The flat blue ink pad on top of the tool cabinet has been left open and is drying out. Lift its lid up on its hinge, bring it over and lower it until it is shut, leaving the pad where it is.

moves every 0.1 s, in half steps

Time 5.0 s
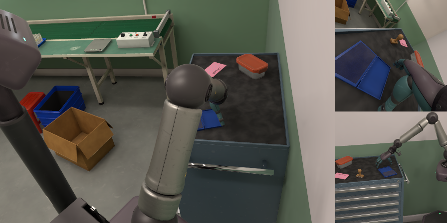C539 R530691475522597503495498600096t515478618i521616619m504616620r487616616l472613596e502588378

R498514501
R498514501
R498512501
R500512500
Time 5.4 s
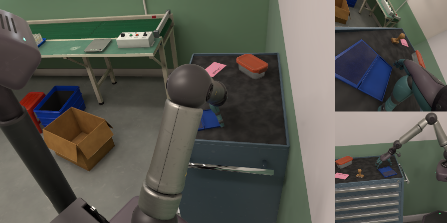C539 R530694476522597503495498600096t515478618i521616619m504616620r487616616l472613596e503589380

R500512500
R502512499
R500512497
R500512497
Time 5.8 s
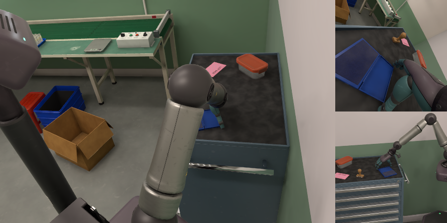C539 R530696476522597503495498600096t515478618i521616619m504616620r487616616l472613596e504590381

R500510497
R500510497
R500508497
R500510497
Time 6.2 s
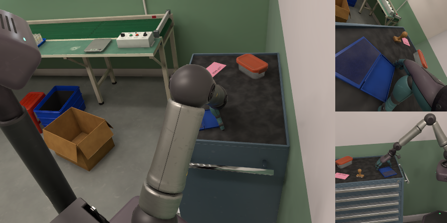C539 R530698476522597503495498600096t515478618i521616619m504616620r487616616l472613596e504591382

R500510497
R500498497
Rt501501500
hold
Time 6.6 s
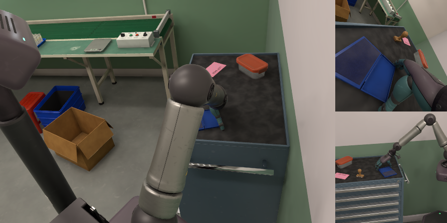C539 R530698476522597503495498600096t514477617i521616618m504616620r487616616l472613596e504591382

hold
hold
hold
R502494499
R501492502t501501501i500498501m500499500r500499501l500499501
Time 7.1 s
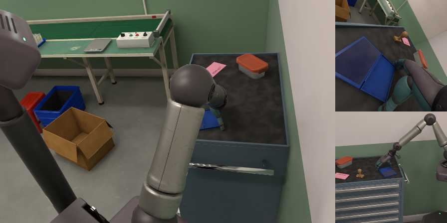C539 R530698476522597503495498600096t515478617i521616618m504616620r487616616l472613596e504591382

R502492503502500499500t500501501
R501496502r500494504l500494504
Rr500494504
R500500497t500504502i500495503m500495503
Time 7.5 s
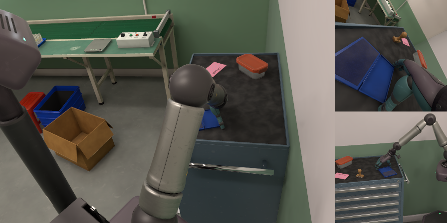C539 R530697477523597504495497600096t515479618i521614619m504615620r487611620l472608600e504591382

Rr500496502l500498502
Ri500495503r500498501
R500500497t500505503i500496502m500496503
Ri500498501m500499501r500498501l500498501
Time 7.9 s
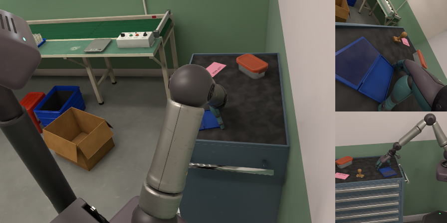C539 R530697477523597504495497600096t515481620i521610622m504610624r488608621l472606601e504591382

Rt500502500m500501499r500497501l500497502
hold
R500500497501500502500r500498500
R500494497500500507500
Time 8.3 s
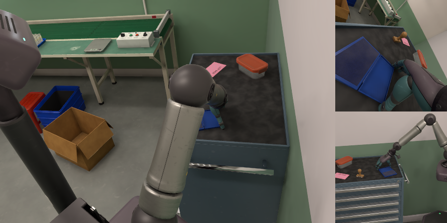C539 R530697477522597504495497600096t515482619i521610622m504611622r488605622l472604603e504591382

R503486498499500516500
R504476499499500526500
R506464498498500531500
R500456497498500531500
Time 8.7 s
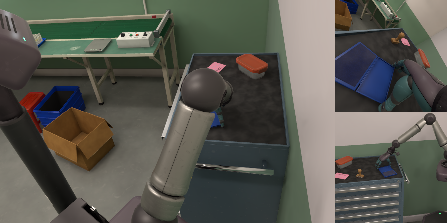C539 R530695477512599503496498600096t515482619i521610622m504611622r488605622l472603603e510592379

R495450496498500528500
R485450496
R479454495
R472458496500500493500
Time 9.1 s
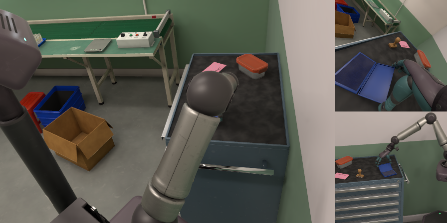C539 R528687477500600502496498600096t515482619i521610622m504611622r488605622l472603603e513592374

R468464493501500477500
R466472495503500463500
R468478493506500456500
R471482494505500452500
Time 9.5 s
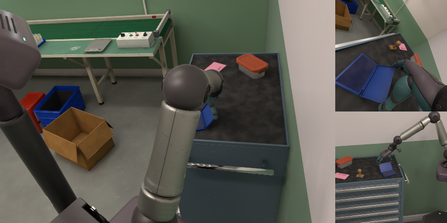C539 R523683476518598503496498600096t515482619i521610622m504611622r488605622l472603603e501586374

R474484494505500452500
R476486495504500455500
R479488495505500459500
R480490497505500462500
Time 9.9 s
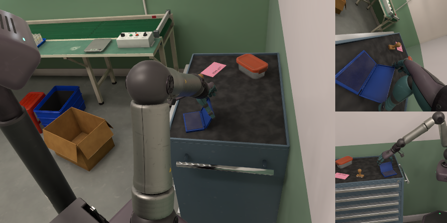C539 R521681476541591505495497600096t515482619i521610622m504611622r488605622l472603603e482583377

R482492496504500465500
R482494496504500465500t501501500
R482494496503500463500
R479494495503500460500
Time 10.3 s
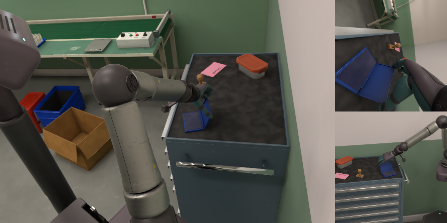C539 R519681476558582506495496600096t515482619i521610622m504611622r488605622l472603603e462585382

R478492496506500456500t501501501
R475492496506498454500
R475490496506498451500t500501501
R475492496505500449500
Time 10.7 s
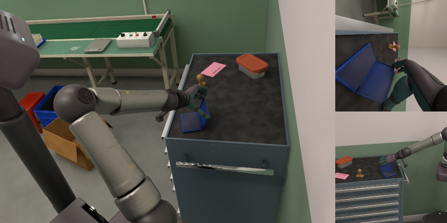C539 R516680475575565508493496600096t515482620i521610622m504611622r488605622l472603603e433598387

R476494498507500448500
R476496498507500448500
R478500496506500451500
R480500497506500456500
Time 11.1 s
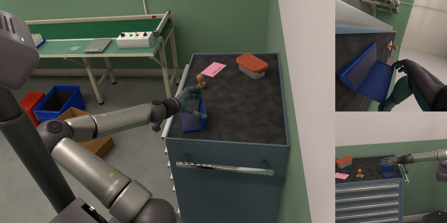C539 R512679475590542510492495600096t515482620i521610622m504611622r488605622l472603603e408625389

R485502496504500465500
hold
hold
Rm500499501
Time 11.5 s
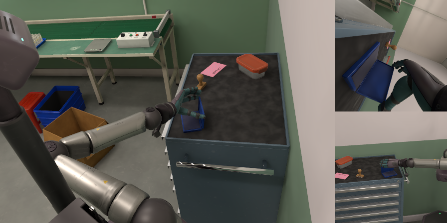C539 R511679475594531510491494599096t515482620i521610622m504611622r488605622l472603603e400642388

hold
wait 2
Ri500498501r500499500l500499500
hold
R502500499
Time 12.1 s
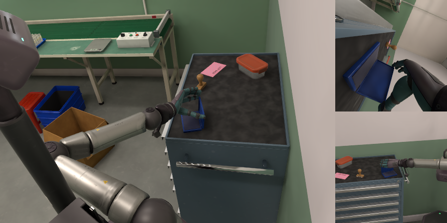C539 R511679475595531510491495599096t515482620i521610623m504610623r488604622l472602603e399643388

Rt501502501
hold
hold
hold
